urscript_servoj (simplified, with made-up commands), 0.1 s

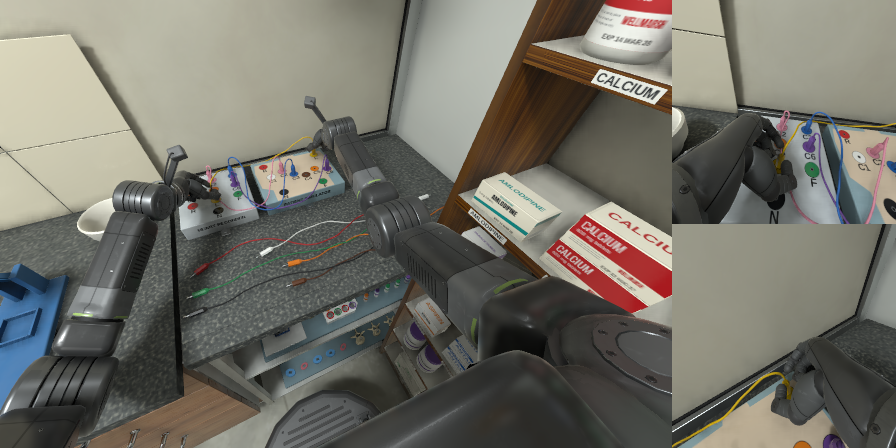R joints 62 4 -3 37 1 -43 62, 793 -237 77, 51 46 -72, 68 -73 1, 10, tips 18 29 107, 17 65 108, 6 44 74, -10 40 66, -21 39 59. L joints 47 14 -31 76 25 -56 66, 678 75 76, 28 -63 -72, -92 -39 -1, 10, tips 18 -29 107, 17 -65 108, 6 -43 74, -10 -41 65, -22 -40 58. Torso joints 342. Base. Camera 73 -30 531, 61 -25 -75, -37 -93 1
right: servoj([1.0852, 0.0749, -0.0467, 0.6428, 0.0145, -0.7515, 1.0763])
right: rq_move(228)
right: set_thumb([0.018, 0.029, 0.107])
right: set_index([0.017, 0.065, 0.108])
right: set_middle([0.006, 0.044, 0.074])
right: set_ring([-0.010, 0.040, 0.066])
right: set_little([-0.021, 0.039, 0.059])
left: servoj([0.8259, 0.2374, -0.5434, 1.3188, 0.4399, -0.9746, 1.1599])
left: rq_move(228)
left: set_thumb([0.018, -0.029, 0.107])
left: set_index([0.017, -0.065, 0.108])
left: set_middle([0.006, -0.043, 0.074])
left: set_ring([-0.010, -0.041, 0.065])
left: set_little([-0.022, -0.040, 0.058])
set_torso([0.342])
set_base([0.000, 0.000, 0.0000])

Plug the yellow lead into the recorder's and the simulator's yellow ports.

right: servoj([1.0648, 0.0750, -0.0476, 0.6631, 0.0108, -0.7652, 1.0772])
right: rq_move(230)
right: set_thumb([0.018, 0.030, 0.107])
right: set_index([0.017, 0.064, 0.108])
right: set_middle([0.006, 0.044, 0.075])
left: servoj([0.8195, 0.2426, -0.5444, 1.3201, 0.4455, -0.9851, 1.1563])
left: rq_move(230)
left: set_thumb([0.018, -0.030, 0.107])
left: set_index([0.017, -0.064, 0.108])
left: set_middle([0.006, -0.043, 0.075])
left: set_little([-0.021, -0.040, 0.058])
set_base([0.000, 0.000, -0.0001])
